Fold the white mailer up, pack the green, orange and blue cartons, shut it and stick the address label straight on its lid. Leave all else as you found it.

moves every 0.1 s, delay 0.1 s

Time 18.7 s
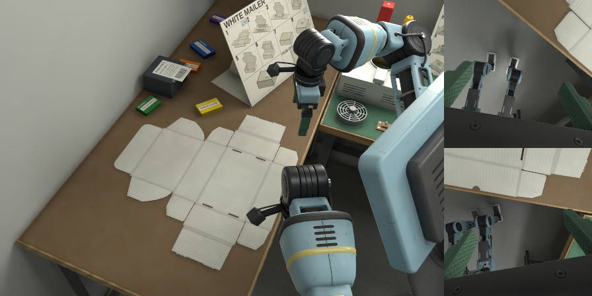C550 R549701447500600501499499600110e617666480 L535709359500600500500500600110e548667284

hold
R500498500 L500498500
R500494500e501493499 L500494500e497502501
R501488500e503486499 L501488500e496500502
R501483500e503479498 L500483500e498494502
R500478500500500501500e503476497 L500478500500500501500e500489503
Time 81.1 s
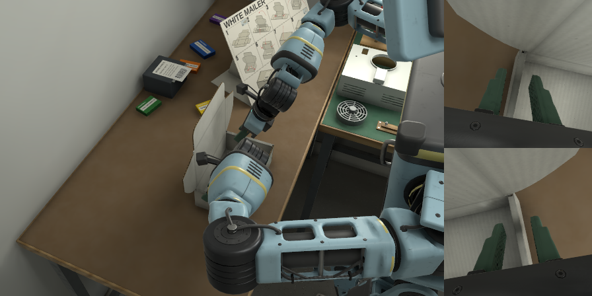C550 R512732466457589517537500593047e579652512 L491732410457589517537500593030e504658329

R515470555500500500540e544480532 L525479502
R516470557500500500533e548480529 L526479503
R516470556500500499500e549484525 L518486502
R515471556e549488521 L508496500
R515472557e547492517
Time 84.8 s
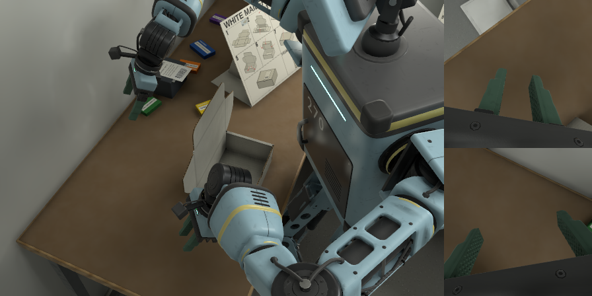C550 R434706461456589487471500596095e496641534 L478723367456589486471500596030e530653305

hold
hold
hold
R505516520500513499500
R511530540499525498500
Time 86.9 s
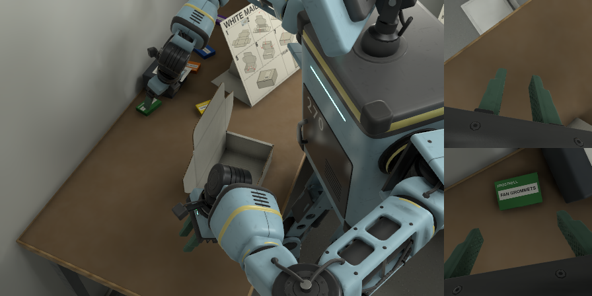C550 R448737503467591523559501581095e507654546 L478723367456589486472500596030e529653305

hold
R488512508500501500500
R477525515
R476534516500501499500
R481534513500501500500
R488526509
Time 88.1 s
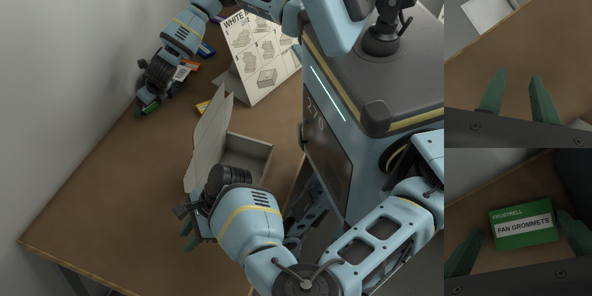C550 R437754511467591524560500580095e501660540 L478723367456589486472500596030e529653305

R500500500500500500474
hold
hold
hold
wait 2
R503484498500500500494e504491504
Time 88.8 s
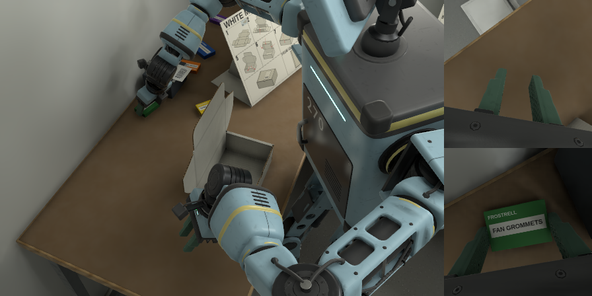C550 R437754511467591524560500580073e501660540 L478723367456589486472500596030e529653305

R505466496500499500500e509485509
R506452492499496498500e514483513
R508448489498493496500e515484513
R507443488498491495500
R508443488498491495500
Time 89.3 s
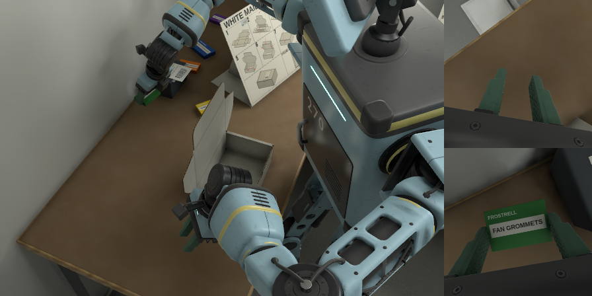C550 R440733507468593520554500584073e508651546 L478723367456589486472500596030e530653305

R508444487498491495500
R508443487498491495500
R507444488498491495500
R507447488497491495500e502484499
R505466492498494496500
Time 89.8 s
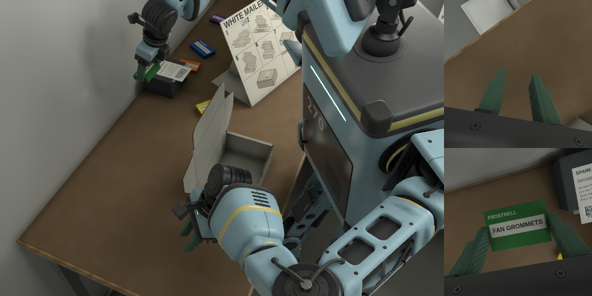C550 R444702500474596511539500592073e511645549 L478723367456589486472500596030e530653305

hold
hold
hold
hold
R500499500
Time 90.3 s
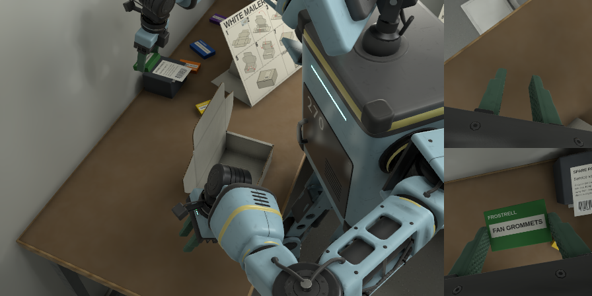C550 R444697498476597509536500593073e511643548 L478723367456589486472500596030e530653305

hold
R499499500
hold
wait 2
B497502497
B488508490
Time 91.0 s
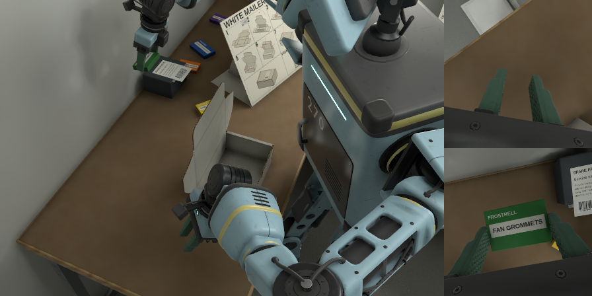C550 R444697498476597509536500593073e511643548 L478723367456589486472500596030e530653305

R502499499 B476516480
B465524470
B457530463
R503498499 B453533460
B454532461
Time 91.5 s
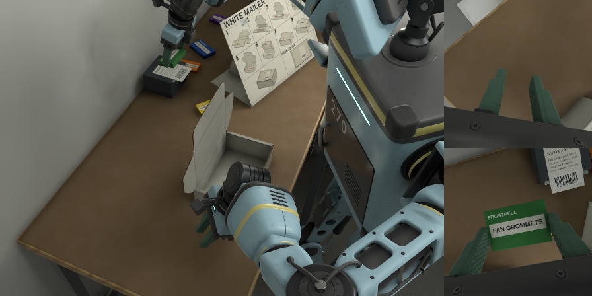C550 R467697504477597511544500590073e538643548 L490723370455589490480501598030e536653304

B459529464
B467524471
B477516480
B489507490
hold
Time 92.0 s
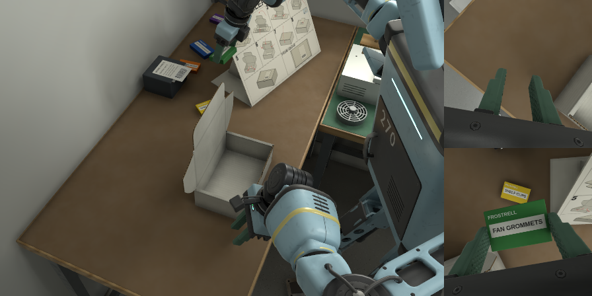C550 R502696507478597514554501584073e576643543 L508723372454589496491500600030e545653301

hold
hold
hold
hold
hold
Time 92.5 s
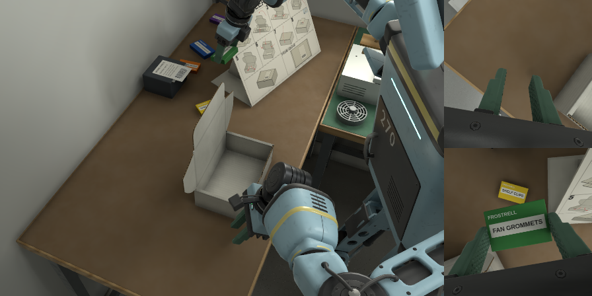C550 R501696508478597514555500584073e577643543 L508723372454589496492500600030e545653301

hold
hold
hold
R520502481500496500500
R538505462500492500500
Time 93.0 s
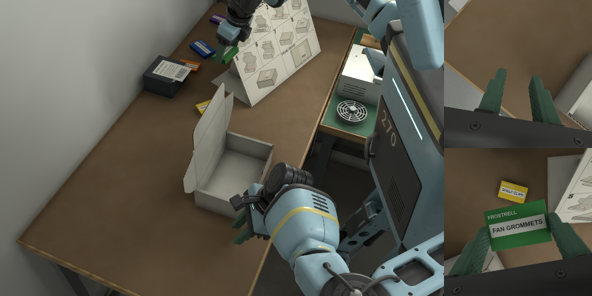C550 R501697508479597514555500584073e577643543 L508723372454589496492500600030e545653301

R544506453501490500500
R541508450500490500500
R529515446500492499500e478491489
R515521442500494499500
R501524440499496499500
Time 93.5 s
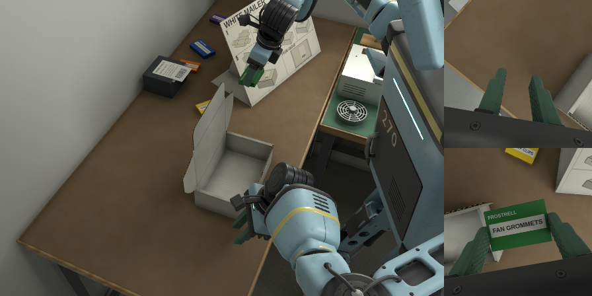C550 R522702481476597511540500592073e570641539 L508723373454589496492501600030e545653301

R492528441499497499500
R483531446499498500500e447500456
R477535452
R469539462
R464539473
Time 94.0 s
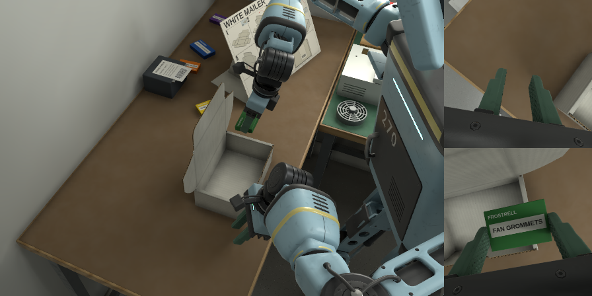C550 R514719452477597510536500593073e544644516 L508723372454589496492501600030e545653301

R475526486
R490510495
hold
hold
hold
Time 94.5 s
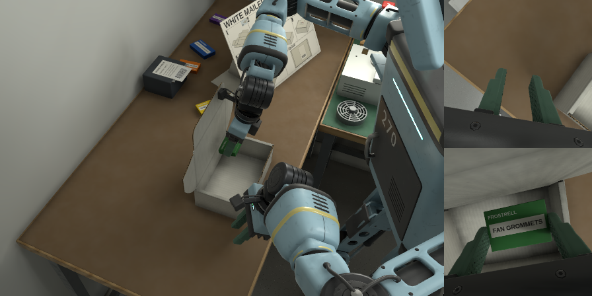C550 R506727447476597509536500593073e540648511 L508723373454589496492500600030e545653301

hold
R499500501
R499500501
hold
hold
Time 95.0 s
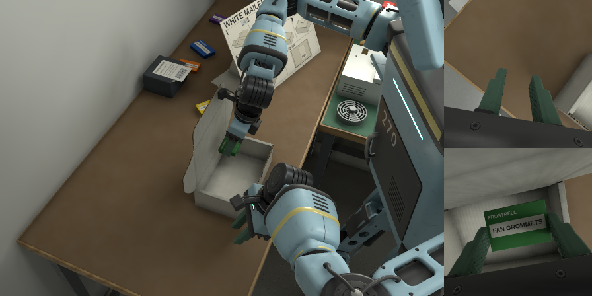C550 R506728447476597509536500593073e540648511 L508723372454589496492500600030e545653301

R499522499e496509496
R499543499e494520492
R500553500e494528491
R499547500e496526492
R501536500e497520493
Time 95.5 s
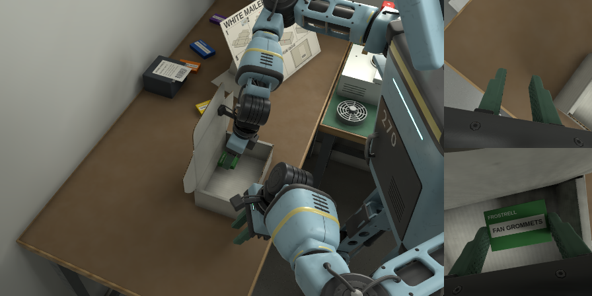C550 R505747447477597509536500593073e538658507 L508723372454589496492500600030e545653301

R500521500
R499507499
hold
R501502500
hold
R500500500500500500500
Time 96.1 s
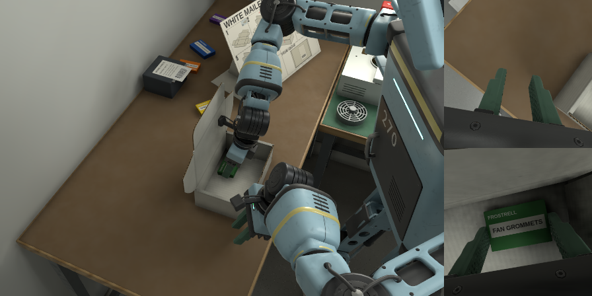C550 R505752447475596509536500593073e537661506 L508723372454589496492500600030e545653301

hold
hold
hold
R500500500500500500510
hold
hold
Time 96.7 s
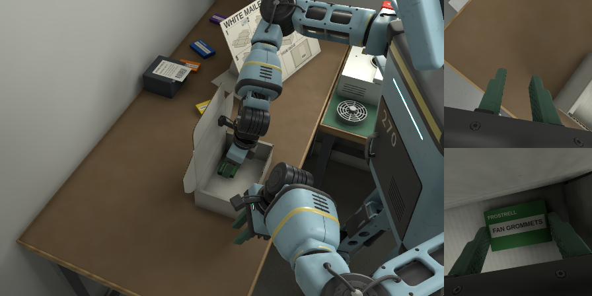C550 R505752447475596509536501593078e537661506 L508723372454589496492500600030e545653301

hold
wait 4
R500500500500500499500
hold
hold
R501500500
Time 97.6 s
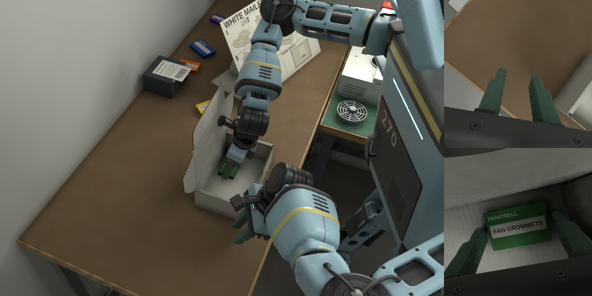C550 R505752447476597509536500593083e537661506 L508723372454589496492500600030e545653301

hold
R500499500
R500487500
R501471501
R501461501
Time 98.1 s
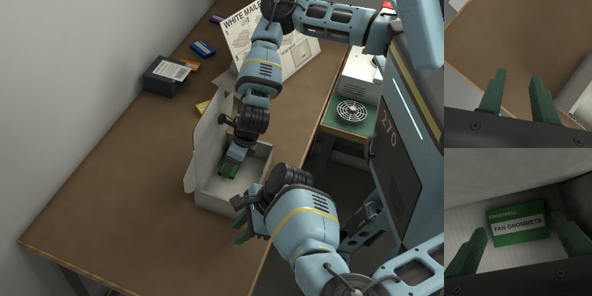C550 R506746447476597509536500593083e538658507 L508723372454589496492500600030e545653301

R501459501e504475508
R501462500e504476505
R501465501500499500527e505480506
R512464508501495500500e512480515
R527461516501491499500e521479527
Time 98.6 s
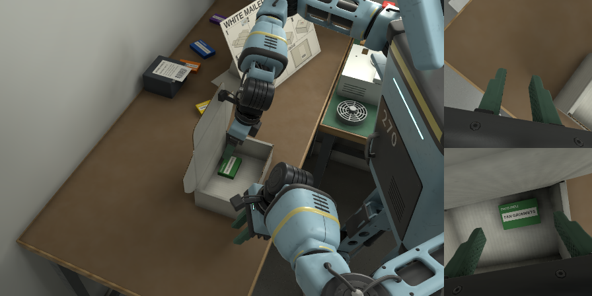C550 R508726448476597508533500594101e542646513 L508724372454589496492500600030e545653301

R532458525500488499500e532479537
R530461533500487499500
R523464541501487499500
R517468548501488499500
R510471551500488499500
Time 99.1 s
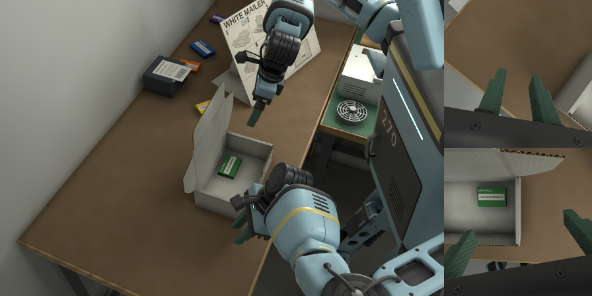C550 R521705467475597503511500599110e564640535 L508723372454589496492500600030e545653301

R506472554500487500500
R497474554501487500500
R488477553501488499500
R480479552501488499500
R476480551501488499500
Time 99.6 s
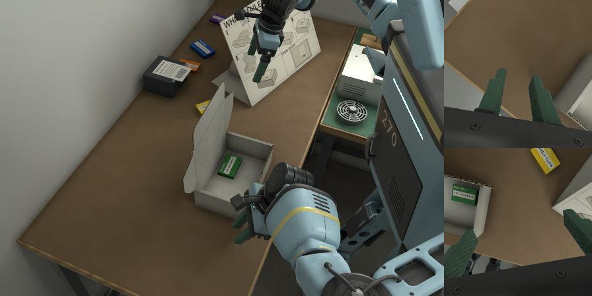C550 R520693492476597498490500599110e586646546 L508723373454589496492500600030e545653301

R483487535501492500500
R493495514500497500500
hold
R500500499
hold
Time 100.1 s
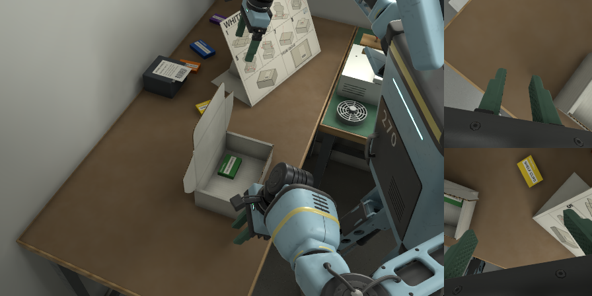C550 R514688504476597495480500598110e590648548 L508723372454589496492500600030e545653301

hold
B502499501
B510494506
B522487513
B535480519
B544475524
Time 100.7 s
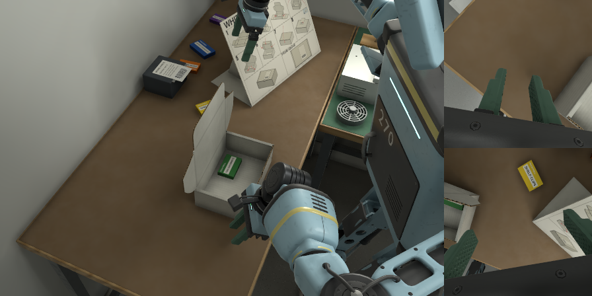C550 R509688504476597495479499598110e583648549 L505723372454588495490500600030e543653302

B550471528
B552470530
B550472528
B543476524
B533481519
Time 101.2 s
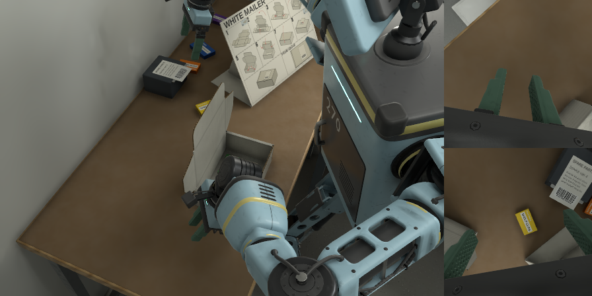C550 R471689506477597493469500595110e542648558 L481723374455589490480501598030e526653308

B521488513
B509495505
hold
hold
hold
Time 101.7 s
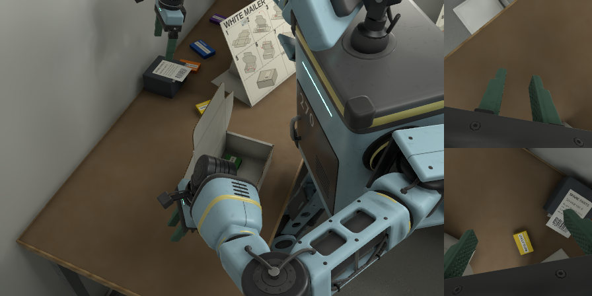C550 R457688504477597492465500594110e525648560 L472723374455589489476500597030e520653309

hold
hold
hold
hold
R504515522500490500500
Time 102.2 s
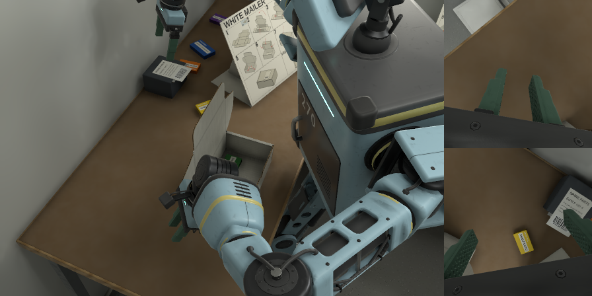C550 R457688504477597492465500594110e525648560 L472723374455589489476500597030e520653309

R508530544500481499500
R510537555500477499500
R511536554500476500500
R510536553501476500500
R510535552501477500500
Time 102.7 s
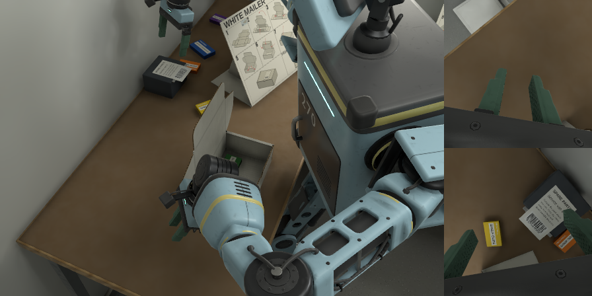C550 R461705528483597485435500576110e543657565 L472723374455589489476500597030e520653309

R510536553501477500500e517509503
R510536553501477500500e511508502
R510535553501476500500e504505501
R510535553501476500500e497501500
R510537554501476500500
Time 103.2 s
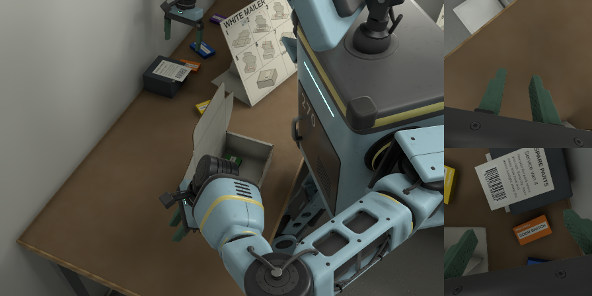C550 R467724557491598480409500541110e547660566 L472723374455589489476500597030e520653309

R509534550501478500500
R505520531501486500500
R502507511
hold
hold
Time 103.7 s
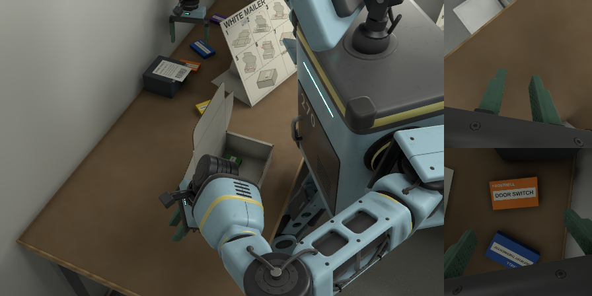C550 R470735574497598479401501516110e542659565 L472723374455589489476501597030e520653309

hold
hold
hold
hold
R500500499e498496501
Re497494501
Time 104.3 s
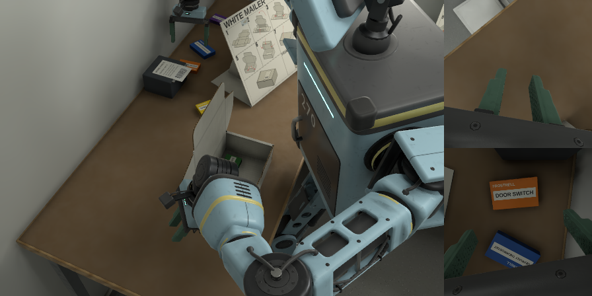C550 R471735574497598479401501517110e543659565 L472723374455589489476500597030e520653309

R500501499
R500502500499500500500e497495500 Le499501500
Re497496501
R500501499
Re499496500 Le500500499
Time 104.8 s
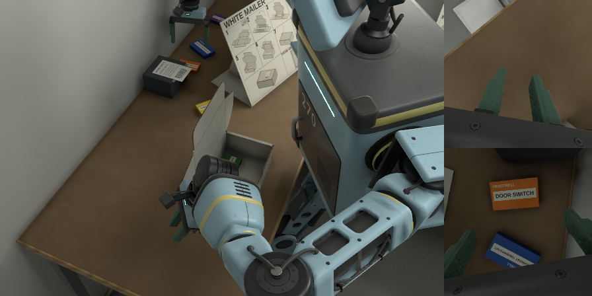C550 R470735574497598479401500516110e542656565 L472724374455589489476500597030e520653309

hold
hold
R500500500e498495500 Le500500500
Re498495500
hold
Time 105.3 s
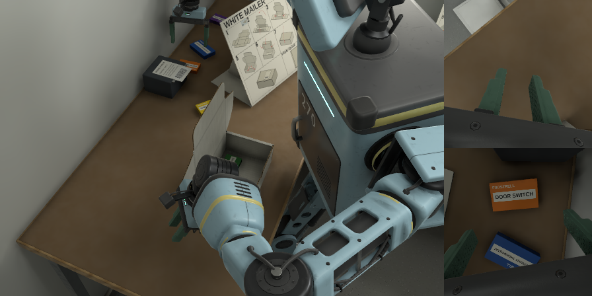C550 R471735574497598479401500517110e541654565 L472723374455589489476500597030e520653309

R499500499e497496499 Le500500500
Re498495499
R501501500
R500500500e498496500 Le500499501
Re497494499
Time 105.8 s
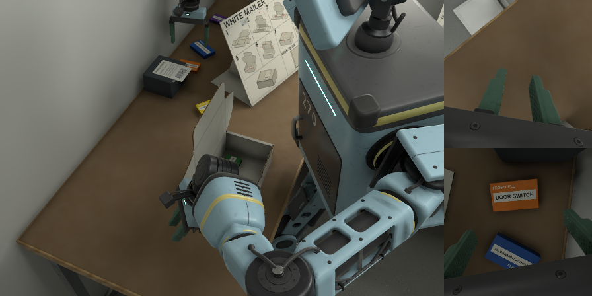C550 R470735574497598479401500516110e540652565 L472723374455589489476501597030e520652310

hold
R500499500
Re498496500
R501501501
Re496496500
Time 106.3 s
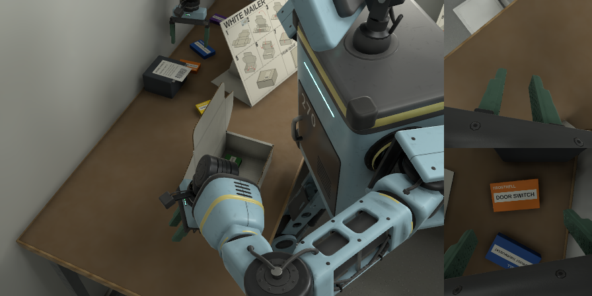C550 R471735574497598479401500516110e539650564 L472723374455589489476500597030e520653309

Re497492499
hold
R501501500e497494499
R500500500499501500500e495494499
Re496492498
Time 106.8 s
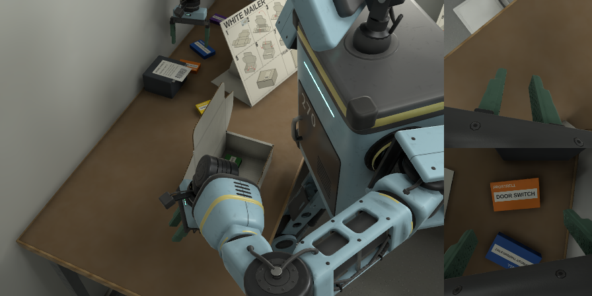C550 R471735574497598479401500516110e537647564 L472723374455589489476500597030e520653309

hold
hold
Re498496499
hold
hold
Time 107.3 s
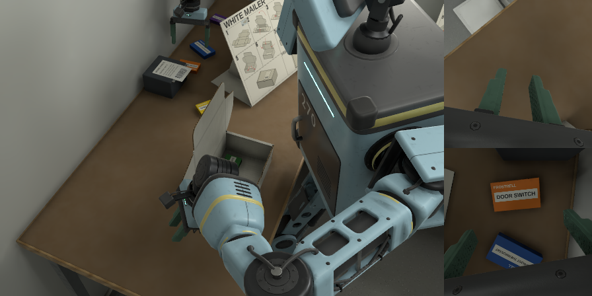C550 R470735574497598479401500517110e536645563 L472723374455589489476500597030e520653309

hold
R498514489500505500500
R495529479500510500500
R495539478500509499500
R495538484500505500500
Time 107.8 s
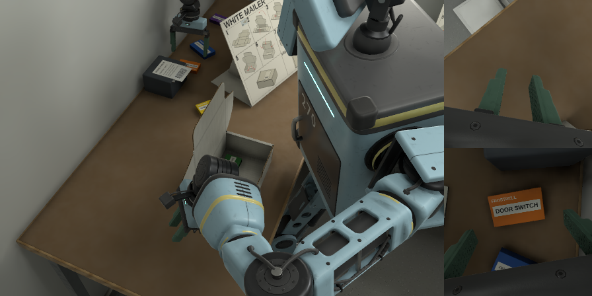C550 R469745567495598479404501526110e535651563 L472723374455589489476500597030e520653309

R498530490
R499517495
R499507499
hold
R500501500
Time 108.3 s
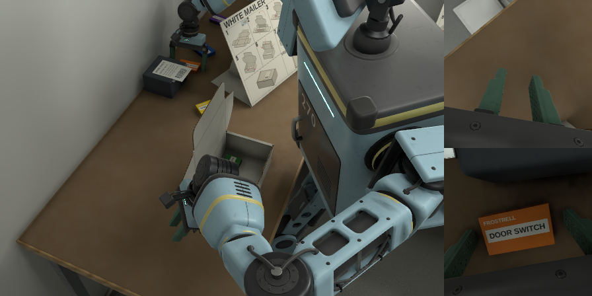C550 R468754565494598480404500528110e535659563 L472723374455589489476500597030e520653309

hold
R500501500500500500464
hold
hold
R501501499500500499500
hold
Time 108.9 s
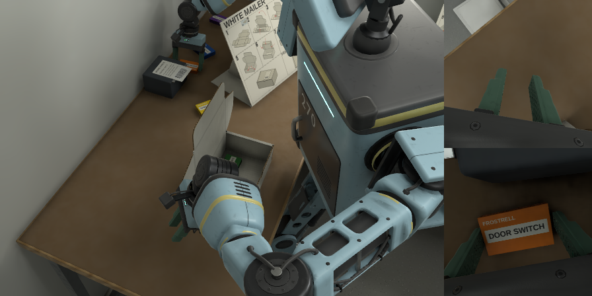C550 R468754565494598480404500528079e535659563 L472723374455589489476500597030e520653309

hold
hold
R501501500500500499494
hold
hold
R500501500500500500500
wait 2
R501491500
R501481502
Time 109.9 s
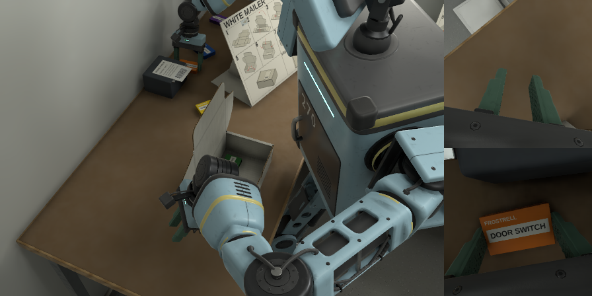C550 R468754564494598480404500528078e535659563 L472723374455589489476500597030e520653309

R501471510
R504468517
R505467522
R505470521
R503481513
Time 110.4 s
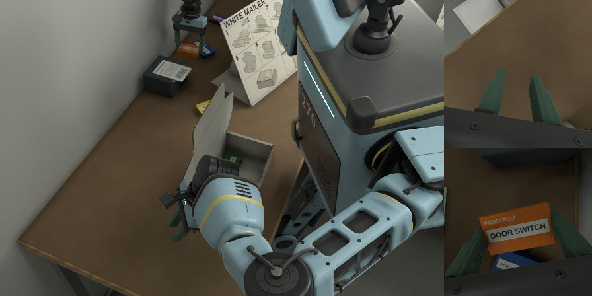C550 R470737573494598480404500528078e536644563 L472723374455589489476500597030e520653309

R501493504
hold
hold
hold
Re503504501
R499500500
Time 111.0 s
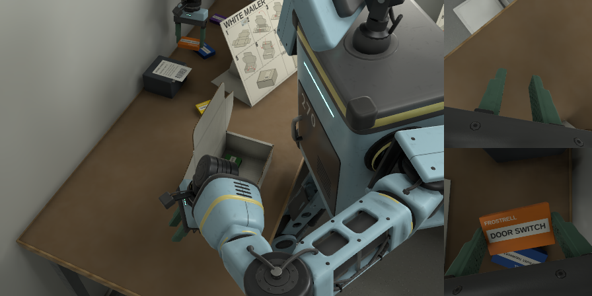C550 R470735574494598480404500528078e536643563 L472723374455589489476500597030e520653309

Re505510502
hold
Re505507501
hold
R499499499e503507501
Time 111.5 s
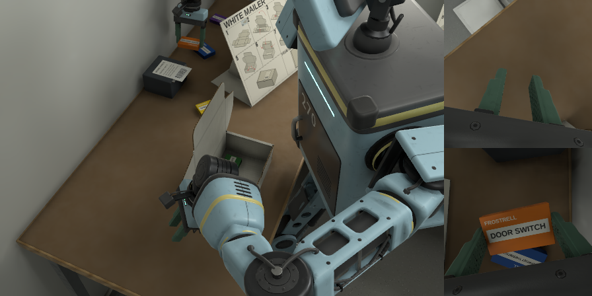C550 R470735574494598480404500528078e539647564 L472724374455589489476501597030e520653309

Re504507501
R499499500500499500500
Re501507501 Le498502500
hold
Re503505500
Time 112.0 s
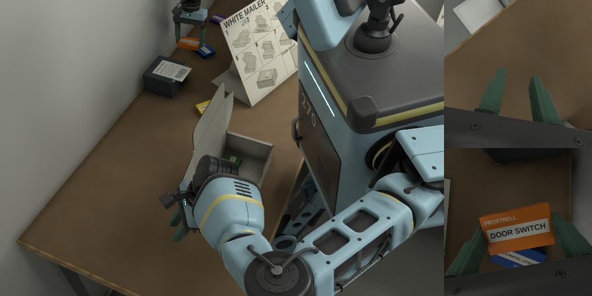C550 R470735574494598480404500528078e540650565 L472724374455589489476501597030e520653309

hold
R499499500e502506501
Re503505501 Le501502499
hold
hold
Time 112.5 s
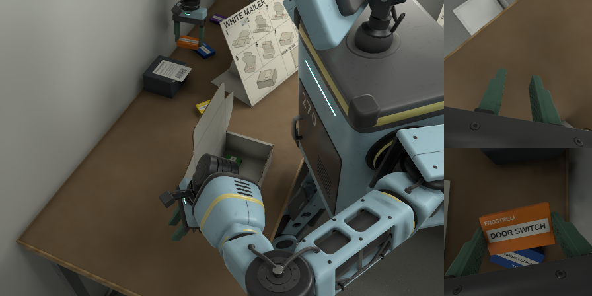C550 R471736574495598480404501528078e541653565 L472724374456589489476501597030e520653309

R498497500e503503501
Re504506500
hold
R500500500501500500500
Re503505501 Le500501500
